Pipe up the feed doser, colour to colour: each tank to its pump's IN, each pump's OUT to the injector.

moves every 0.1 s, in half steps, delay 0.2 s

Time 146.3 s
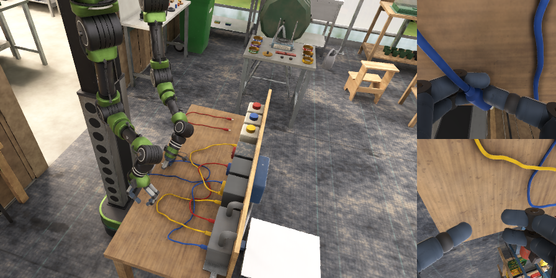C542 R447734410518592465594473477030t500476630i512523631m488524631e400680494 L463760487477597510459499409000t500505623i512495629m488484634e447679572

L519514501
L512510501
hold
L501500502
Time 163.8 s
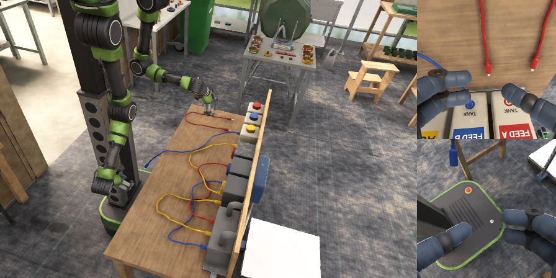C542 R414780479547571553567510427030t500476630i512523631m488524631e412680495 L521733574539592493540490591031t500524630i512476630m488477630e415677600

R534518589520502512500
R535510579517504507500
R535504565513508502500
R530500552511508499500
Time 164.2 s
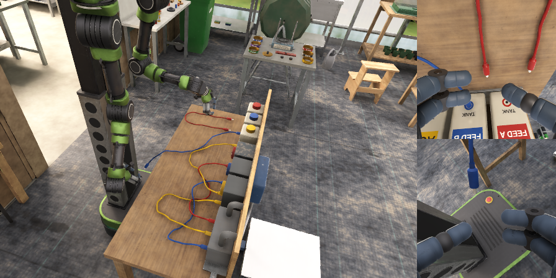C542 R420785496541566562565526429030t500476630i512523631m488524631e410680496 L521734575539592493540490591031t500524630i512476630m488477630e414677600

R520498533
R510498515
hold
hold
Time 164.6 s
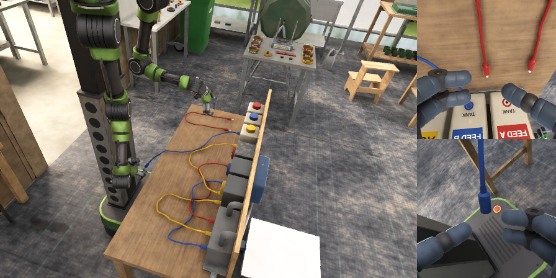C542 R424785504544563565563530428030t500476630i512523631m488524631e408680497 L521734575539592493540490591031t500524630i512476630m488477630e414677600

hold
R510506510t500501500m500499500
R520512521i500499500
R527516529m500499500
R527516529m500499500
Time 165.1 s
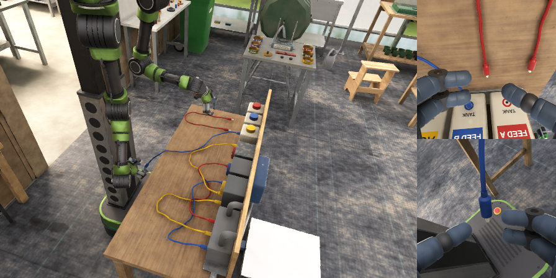C542 R425785505544562565562530428030t500477630i512523631m488523631e407680497 L521734575539592493540490591031t500524630i512476630m488477630e415677600

R523516526
R518512522
R512508514
hold
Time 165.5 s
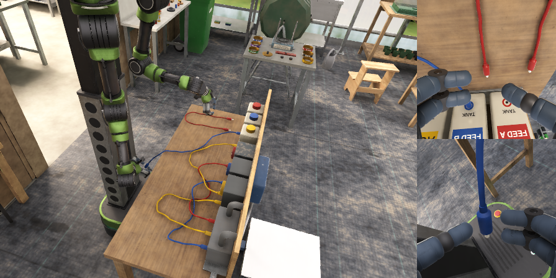C542 R430788510544563565563530428028t500477630i512522631m488522631e405680494 L521734575539592493540490591031t500524630i512476630m488477630e415677600

hold
hold
hold
R498498501t500505500i500495500m500495500
hold
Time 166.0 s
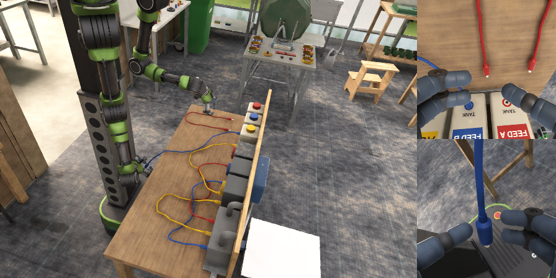C542 R431789511544562564562530428028t500477630i512522631m488522631e404680494 L521734575539592493540490591031t500524630i512476630m488477630e414677600

Rt500505500i500495500m500495500
R498498501t500505500i500495500m500495500
Rt500505500i500495500m500495500
Rt500505500i500495500m500495500
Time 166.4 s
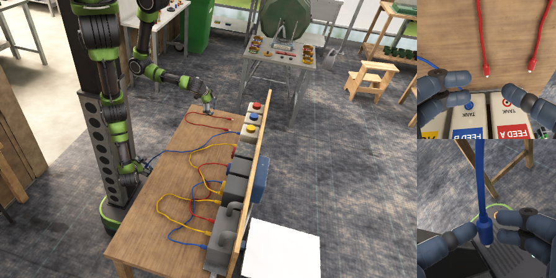C542 R431788511544562564562530428016t500483630i512517631m488516631e404680494 L521734575539592493540490591031t500524630i512476630m488477630e414677600

Rt500500499i500498500m500499500
Rt500509494i500494496m500494496
Rt500517487i500488492m500487492
Rt500522483i500483489m500483489
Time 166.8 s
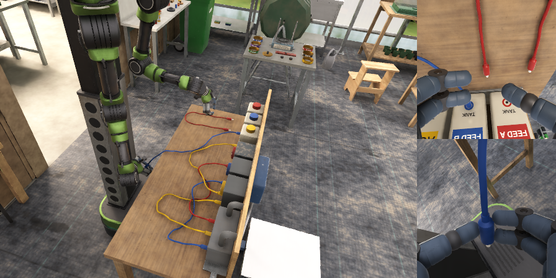C542 R431788511544562564562530428010t500486628i512514630m488514630e404680495 L521734575539592493540490591031t500524630i512476630m488477630e414677600

Rt500520485
Rt500516490i500485492m500485492
Rt500512493i500487493m500487493
hold
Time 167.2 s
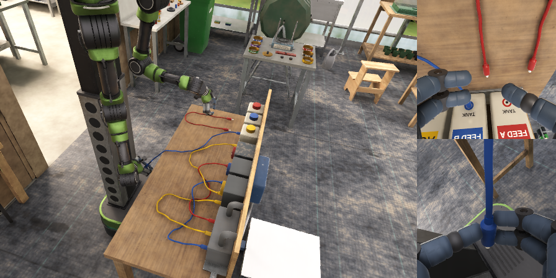C542 R431788511544562564562530428008t500488627i512514630m488514630e404680495 L521734575539592493540490591031t500524630i512476630m488477630e415677600

R502498512503500496500
R508494536510500490500
R509488563517502484500
R508482582522504482500
